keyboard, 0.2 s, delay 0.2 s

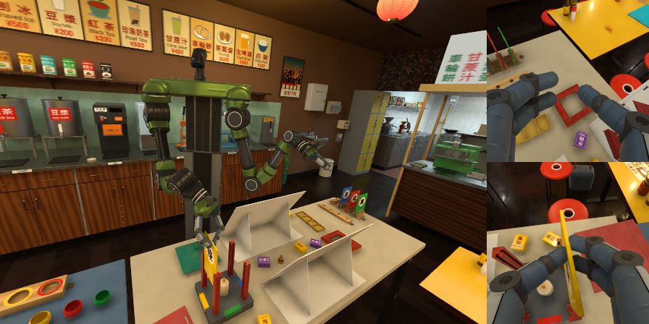R -71 452 534, 27 63 -73, -91 -9 -41, 0, tips 0 -7 144, 12 7 146, -12 8 145. L 443 312 955, 82 56 -8, -10 0 -100, 20, tips 0 19 145, 12 -18 147, -12 -18 146. Base. Camera 722, 2 31 95, 100 -7 0

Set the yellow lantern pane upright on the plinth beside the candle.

R> f26
